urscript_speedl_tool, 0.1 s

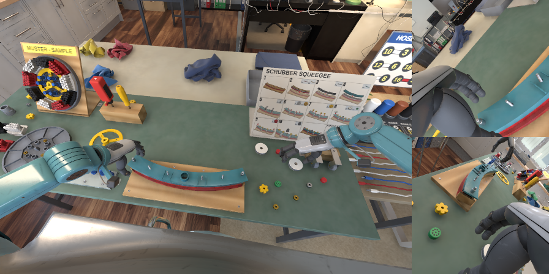R 325 550 289, -5 100 1, -99 -5 14, 62, tips 15 8 125, 24 85 125, 7 85 125. L -244 523 262, 0 100 0, -31 1 -95, 63, tips 15 -8 125, 23 -85 126, 7 -85 126. Base. Camera 652, 0 82 58, 100 0 0

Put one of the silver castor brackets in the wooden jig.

speedl(in_tool([0.000, 0.000, 0.000, 0.00, 0.00, 0.00]), a=5) # right
rq_move(91) # right
set_thumb([0.000, 0.000, 0.000]) # right
set_index([0.000, 0.000, 0.000]) # right
set_middle([0.000, 0.000, 0.000]) # right
speedl(in_tool([0.000, 0.000, 0.000, 0.00, 0.00, 0.00]), a=5) # left
rq_move(89) # left
set_thumb([0.000, 0.000, 0.000]) # left
set_index([0.000, 0.000, 0.000]) # left
set_middle([0.000, 0.000, 0.000]) # left
set_base([0.063, -0.184, 0.01])
